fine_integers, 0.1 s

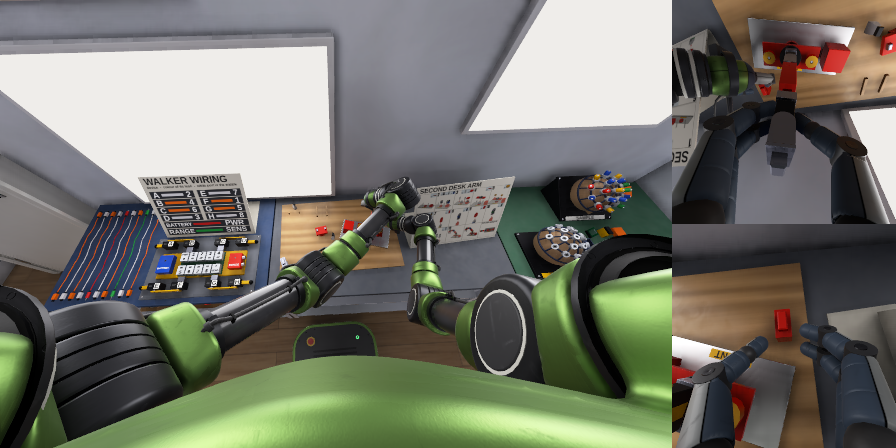R 618 -301 795, 64 0 -77, 0 -100 0, 35, tips 0 -26 146, 12 25 146, -12 25 147. L 567 -201 969, 31 -15 -94, 33 94 -4, 13, tips 0 15 143, 12 -15 146, -12 -15 146. Base. Camera 100 -8 1703, 49 -4 -87, -8 -100 0
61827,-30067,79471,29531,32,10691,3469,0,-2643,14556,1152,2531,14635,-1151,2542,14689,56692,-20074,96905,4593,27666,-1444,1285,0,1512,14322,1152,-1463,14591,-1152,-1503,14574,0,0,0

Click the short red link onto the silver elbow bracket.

61974,-30002,79267,29533,34,10692,3460,0,-2635,14561,1151,2522,14710,-1152,2529,14695,56712,-20037,96884,4458,27641,-1470,0,0,-1200,12913,1151,1086,13341,-1151,946,13382,1,7,1
